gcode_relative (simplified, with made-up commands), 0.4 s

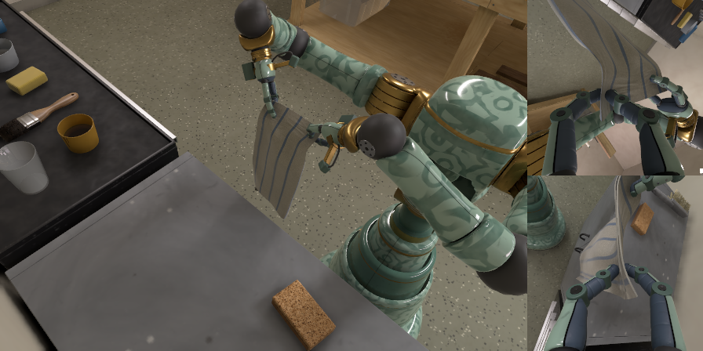R 307 -287 1152, 26 61 -75, 78 32 53, 1, tips 0 -1 96, 0 11 97. L 306 -200 1152, -14 -76 -63, 44 -62 65, 0, tips 0 -4 95, 0 -14 96. Camera 738 66 1651, -47 -41 -78, -69 72 4

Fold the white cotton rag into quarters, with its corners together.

T1 G91 G1 X40.0 Y-0.1 Z-48.5 A0.0 B0.0 C0.0 S0.0
T2 G91 G1 X41.1 Y0.5 Z-47.7 A-0.3 B-0.3 C0.0 S0.0
